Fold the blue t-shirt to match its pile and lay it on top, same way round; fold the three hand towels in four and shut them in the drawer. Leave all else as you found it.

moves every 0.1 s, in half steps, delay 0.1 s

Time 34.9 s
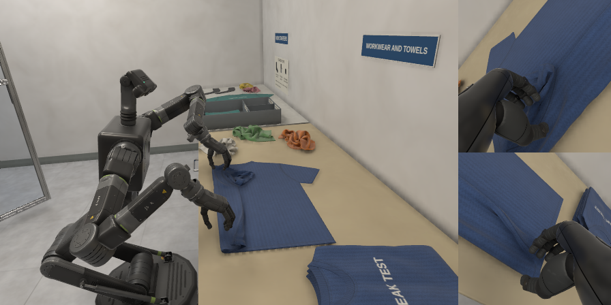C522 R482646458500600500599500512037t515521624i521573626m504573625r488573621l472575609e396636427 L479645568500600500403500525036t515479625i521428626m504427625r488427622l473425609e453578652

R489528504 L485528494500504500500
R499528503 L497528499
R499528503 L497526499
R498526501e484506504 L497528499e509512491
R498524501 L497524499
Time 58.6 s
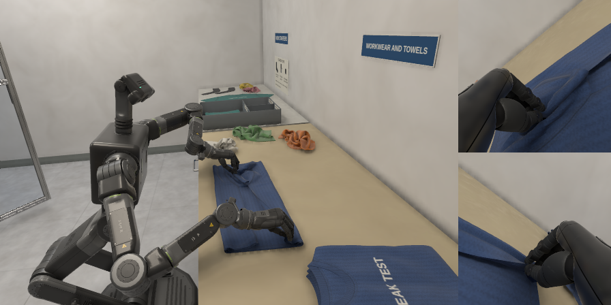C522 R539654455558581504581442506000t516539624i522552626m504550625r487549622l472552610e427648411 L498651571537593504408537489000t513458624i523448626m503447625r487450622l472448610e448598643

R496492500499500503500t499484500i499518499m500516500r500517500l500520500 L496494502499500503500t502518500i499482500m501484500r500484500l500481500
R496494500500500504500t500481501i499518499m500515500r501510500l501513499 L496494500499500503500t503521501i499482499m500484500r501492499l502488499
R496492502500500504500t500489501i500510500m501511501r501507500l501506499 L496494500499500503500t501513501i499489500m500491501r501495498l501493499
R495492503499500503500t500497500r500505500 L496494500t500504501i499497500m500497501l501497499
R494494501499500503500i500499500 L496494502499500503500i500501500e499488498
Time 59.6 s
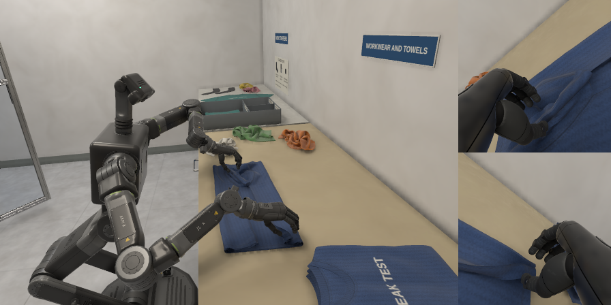C522 R538649455540592503591460506032t515524624i521570625m504570626r487570622l472572609e435639409 L497646571524597503404524488032t515477624i521430625m504430626r488430621l472428609e446592644

R508476511497498531500 L524474510497500520500
R515480515497496531500 L534478511497500520500
R516484516497496531500 L536478512497500520500
R516484516498496530500 L536478512497500520500e505482488
R516482516498496530500 L536478512497500520500e507482487
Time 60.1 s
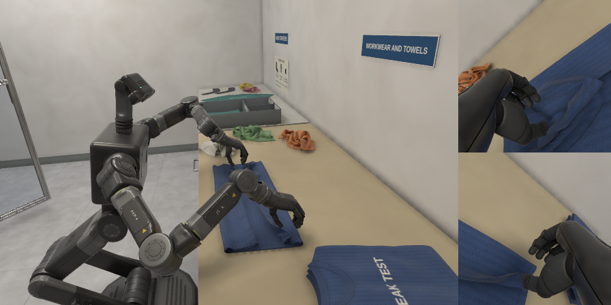C522 R541645458513599501599487509032t515524624i521570625m504570626r487570622l472572609e451635417 L505641573506600501401506488032t515477624i521430625m504430626r488430621l472428609e446588643

R517482514496496530500 L536480512497500520500
R518484515496496530500 L536480512497500520500
R512486514497498524500 L530482509497500515500
R505492509 L515490506
L499496503501500502500
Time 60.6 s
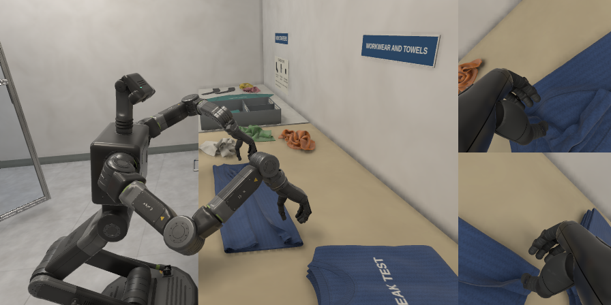C522 R544642461491600499599509512032t515524624i521570625m504570626r487570622l472572609e463629426 L512637576491600499401491488032t515477624i521430625m504430626r488430621l472428609e448586640

hold
hold
R496508500498500505500 L500512488498490505500
R493518499500500512500 L502526474497478511500
R492522498499500514500 L501532465496472514500
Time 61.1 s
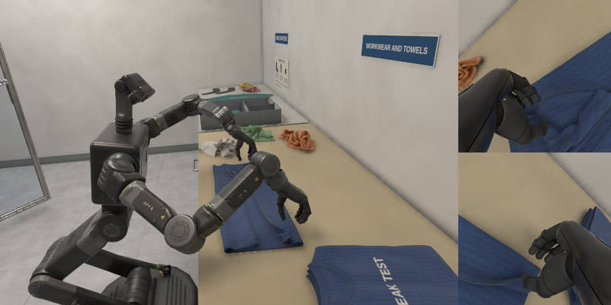C522 R543644461488599499599513512032t515524624i521570625m504570626r487570622l472572609e463629427 L512639573488599497403487481032t515477624i521430625m504430626r488430621l472428609e451586637

R491522496499500514500 L500530466496472514500
R490520499498500513500 L498530467496472514500
R490520499498500513500 L500530470496474514500e531510456
R492522498499500510500 L498530480496482509500e519506472
R493524499498500505500 L497528490498490505500e510508485
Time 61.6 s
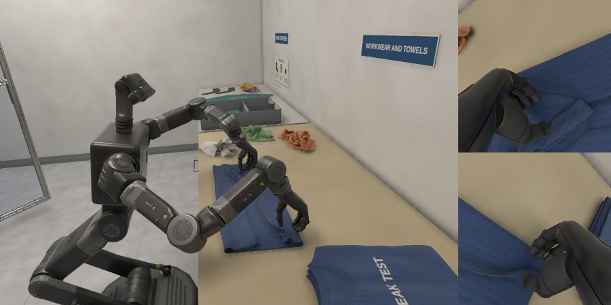C522 R541650460476597497596524512032t515524624i521570625m504570626r487570622l472572609e464629428 L512648565478597490411476461032t515477624i521430625m504430626r488430621l472428609e458589627

R492526502499500503500 L495528496499494503500
R492524502499500503500 L495524496498494501500
R486514499 L485516494
R478502498 L474504489500500500500
R471496498 L467498486
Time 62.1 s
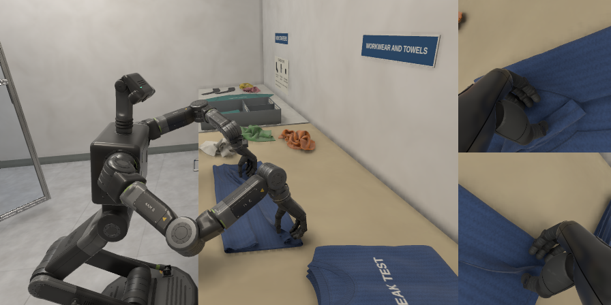C522 R538655459474597497596526511032t515524624i521570625m504570626r487570622l472572609e462632427 L509653563477597489413474458032t515477624i521430625m504430626r488430621l472428609e459591627

R472496499 L466496484
R472498499 L467498486
R474498498 L468498488
R474496498 L468498488
R471498498 L467498486
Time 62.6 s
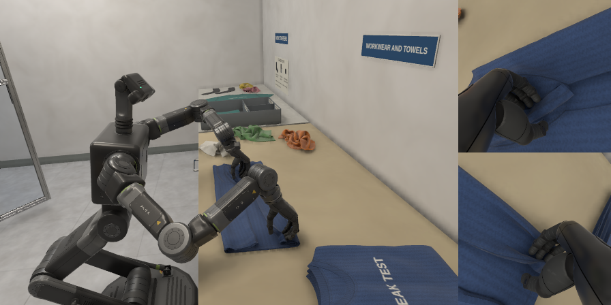C522 R532655459475597497596526511032t515524624i521570625m504570626r487570622l472572609e458633423 L502653559477597489413474458032t515477624i521430625m504430626r488430621l472428609e459591626

R471498498e483496482 L467498486
R472498499 L467498486
R474496498 L465498487
R472498499 L465498487
R472498499 L467498486e502490492
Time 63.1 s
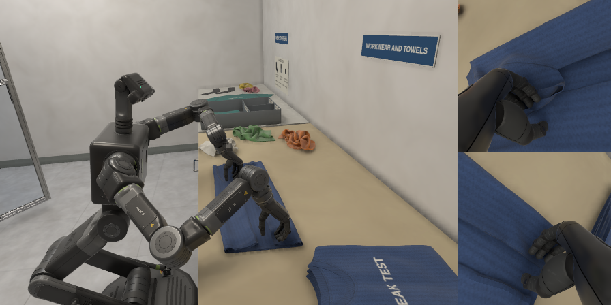C522 R525655458474597497596526511032t515524624i521570625m504570626r487570622l472572609e453633418 L494653555477597489413474458032t515477624i521430625m504430626r488430621l472428609e459590625

R472498499 L467498486
R473496497 L467498486
R473498497 L468498488
R472496499 L468498488
R473494501 L469494490
